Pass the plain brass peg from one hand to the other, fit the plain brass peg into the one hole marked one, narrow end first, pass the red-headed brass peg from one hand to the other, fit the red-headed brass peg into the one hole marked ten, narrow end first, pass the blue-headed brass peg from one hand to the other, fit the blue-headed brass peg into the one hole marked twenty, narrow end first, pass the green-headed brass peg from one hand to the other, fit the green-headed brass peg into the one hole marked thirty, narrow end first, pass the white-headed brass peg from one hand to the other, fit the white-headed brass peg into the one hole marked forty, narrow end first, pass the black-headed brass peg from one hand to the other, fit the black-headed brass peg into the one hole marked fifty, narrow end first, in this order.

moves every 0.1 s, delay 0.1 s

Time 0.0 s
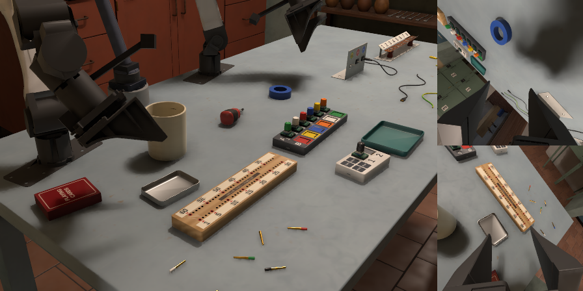C528 R477583412563576481530454416075 L558585554536571440535549580075

hold
R501500502498495501500 L503498494501503500500
R503499504494488503500 L508495485503507499500
R505498507489479504500 L514491473505511497500
R507498510485471505500 L518488461507515497500
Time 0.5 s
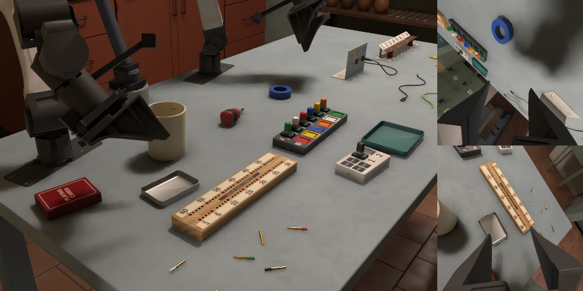C528 R477583413562576483539451422075 L560584551533572440541547578075

R507498511482466506500 L519486450508518496500
R506499511481464505500 L515486443508519495500
R505500510481462504500 L509488438507518495500
R505501508481461504500 L505490435507517495500
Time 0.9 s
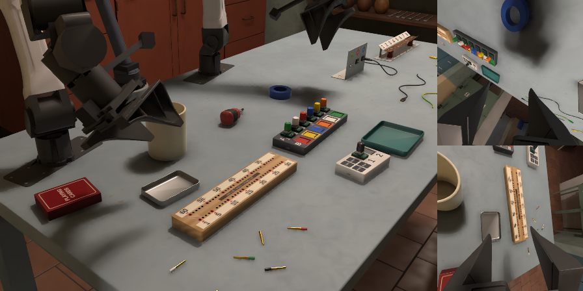C528 R480582416562578493569441459075 L566579531524576440560537571075

R505501506481461503500 L500493434506516494500
R505502504481461502500 L496495436505516494500
R506503503482461501500 L490497437504515494500
R507503501482461500500 L485497437504514494500
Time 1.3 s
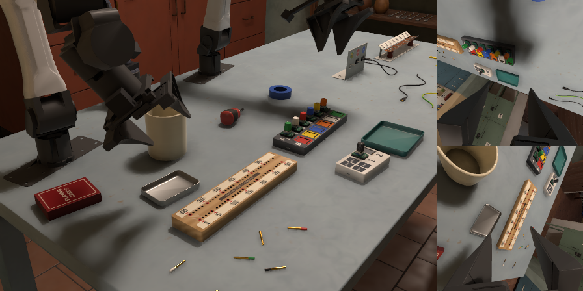C528 R482583418560580504579440514075 L566576507518578441577527558075

R508504499482461499500 L479497439503514494500
R509504497482461498500 L475497440503514494500
R510505496483461497500 L472498444502513495500
R512505496483461496500 L469499448502511495500
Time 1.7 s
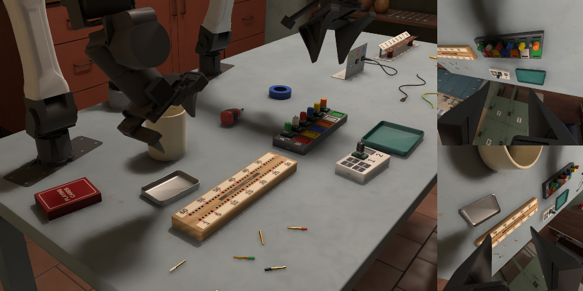C528 R485584417556581514558449563075 L559575483514579440588518544075

R514506495483461495500 L469499454501510496500
R515506494484460494500 L471500461501509496500
R518507494484460494500 L478500472500506497500
R520507494485460493500 L485501483500504498500
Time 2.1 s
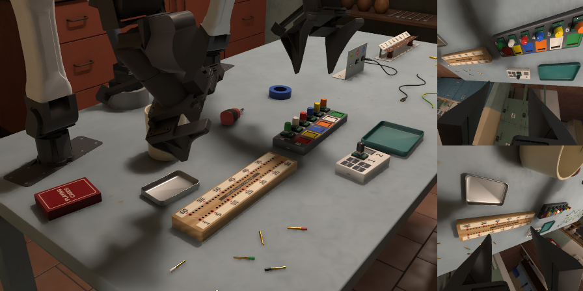C528 R491587415552582524514464592075 L547574467511579439594512532075

R523507495486461492500 L491501491
R525508496486461491500 L494501493
R527510497486461491500 L495500494500501499500
R528511499487462490500 L496501494
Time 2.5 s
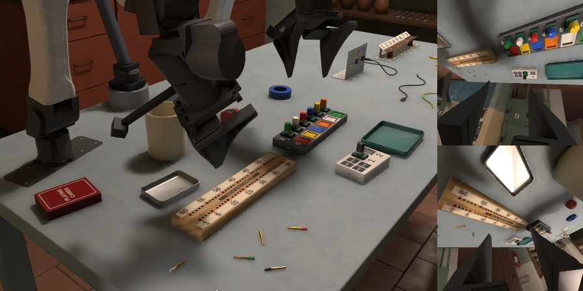C528 R500590413546583533463484592075 L544575463510578439595511530075

R526516500489465491500 L495501494500502499500
R522522501492472492500 L495501495
R514525502495481495500 L497500496
R508523502
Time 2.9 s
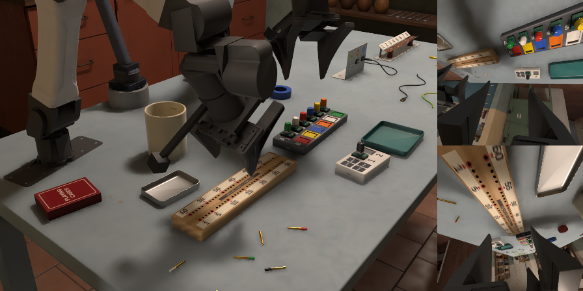C528 R509596412540583539428502569075 L542575461510578439596510528075

R502517502
R500509501500499500500
L500500500
hold
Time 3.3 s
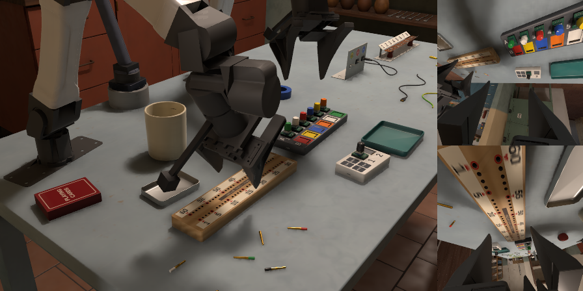C528 R510602413539583540425504566075 L542575461510578438596510528075

hold
R501506502
R501515504
R500520504500500499500
R500520502
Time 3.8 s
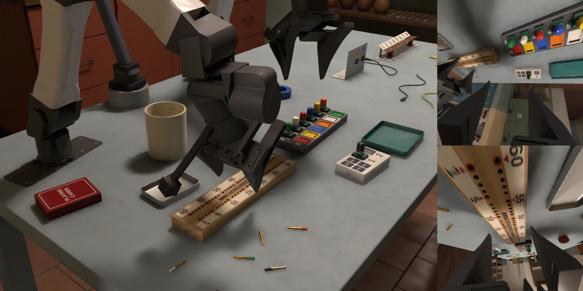C528 R510605414539583540424504565075 L542575461510578438596510528075

R500515501
R500508501500500500484
hold
R500501500
